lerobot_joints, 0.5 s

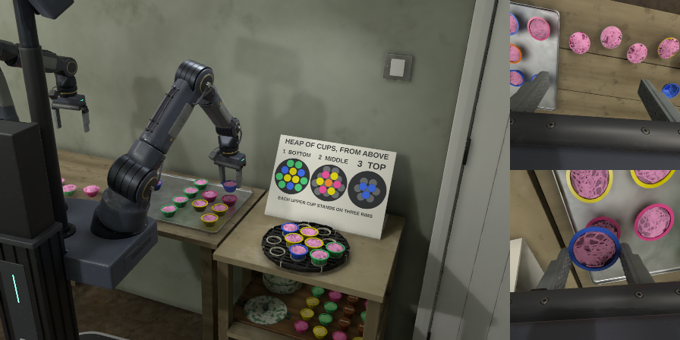R joints 5 37 -14 93 -16 41 9, 508 -334 853, 8 -2 -100, 22 97 0, 59. L joints -4 10 -1 102 -21 70 12, 410 252 1031, 0 0 -100, 0 100 0, 110. Torso joints 495. Base. Camera -1058 -902 1644, 87 27 -41, 30 -95 2
{"right_j1.pos": 4.6, "right_j2.pos": 37.3, "right_j3.pos": -13.9, "right_j4.pos": 93.0, "right_j5.pos": -16.5, "right_j6.pos": 41.1, "right_j7.pos": 8.7, "right_grip.pos": 53, "left_j1.pos": -4.4, "left_j2.pos": 10.4, "left_j3.pos": -0.5, "left_j4.pos": 102.1, "left_j5.pos": -21.2, "left_j6.pos": 70.3, "left_j7.pos": 11.6, "left_grip.pos": 100, "t1.pos": 495.5, "forward.pos": 0.0, "left.pos": 0.0, "turn_left.pos": 0.0}

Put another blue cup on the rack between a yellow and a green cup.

{"right_j1.pos": 19.9, "right_j2.pos": 33.3, "right_j3.pos": -14.2, "right_j4.pos": 90.8, "right_j5.pos": -12.4, "right_j6.pos": 42.0, "right_j7.pos": -2.4, "right_grip.pos": 51, "left_j1.pos": -4.4, "left_j2.pos": 10.4, "left_j3.pos": -0.5, "left_j4.pos": 102.1, "left_j5.pos": -21.2, "left_j6.pos": 70.3, "left_j7.pos": 11.6, "left_grip.pos": 100, "t1.pos": 495.5, "forward.pos": 0.0, "left.pos": 0.0, "turn_left.pos": 0.0}
